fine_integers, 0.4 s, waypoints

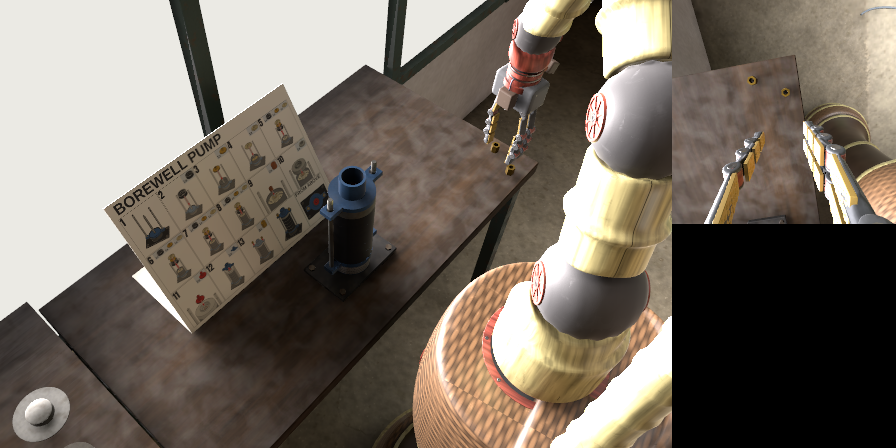R 280 -461 132, 0 2 -100, -96 28 1, 57. Base. Camera 82 470 1060, 33 -49 -81, -84 -55 -1
27975,-46113,13229,-18748,25123,237,5652,0,0,0

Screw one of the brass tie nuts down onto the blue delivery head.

25621,-51569,7274,-19028,25039,77,5653,3,-3,-1
